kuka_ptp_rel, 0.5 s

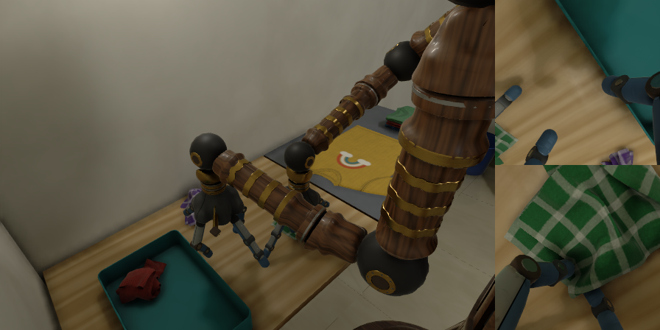R joints 14 49 -113 86 47 -70 -96, 453 95 19, 0 0 -100, -100 -7 0, 21, tips 0 -19 179, 146 0 158, 0 22 179, -145 0 159. L joints 15 -3 -2 110 0 -106 -93, 501 337 125, 1 0 -100, -17 99 0, 85, tips 0 52 179, 146 0 158, 0 -52 179, -146 0 157. Torso joints 598. Base. Camera -43 625 778, 67 -48 -57, -63 -78 -8

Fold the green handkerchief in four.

R: PTP_REL {A1 -0.08, A2 0.02, A3 0.06, A4 0.00, A5 0.03, A6 -0.04, A7 0.03}
R: GRIP(0.6)
R: SET_thumb({thumb_x 0.0, thumb_y 8.7, thumb_z -0.8})
R: SET_middle({middle_x 0.0, middle_y -8.8, middle_z -0.5})
L: GRIP(85.1)
